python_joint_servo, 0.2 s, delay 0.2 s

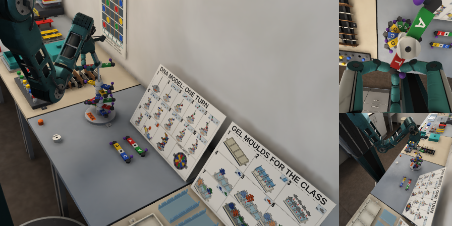R joints -34 10 120 23 -96 156, 362 248 257, -4 2 -100, -37 -93 -1, 18, tips 0 -21 136, 17 10 135, -10 6 136. Torso joints 839. Base. Camera -91 -939 1016, 49 63 -61, 83 -56 8
arm.servo_j([-0.589, 0.182, 2.094, 0.408, -1.671, 2.729])
arm.gripper.move(0.018)
arm.move_thumb(0.000, -0.021, 0.136)
arm.move_index(0.017, 0.010, 0.135)
arm.move_middle(-0.010, 0.006, 0.136)
torso.move(0.839)
base.move(0.000, 0.000, 0.000)

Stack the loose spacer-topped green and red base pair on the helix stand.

arm.servo_j([-0.581, 0.170, 2.077, 0.418, -1.649, 2.718])
arm.gripper.move(0.003)
arm.move_thumb(0.000, -0.016, 0.133)
arm.move_index(0.011, 0.010, 0.133)
arm.move_middle(-0.004, 0.003, 0.132)
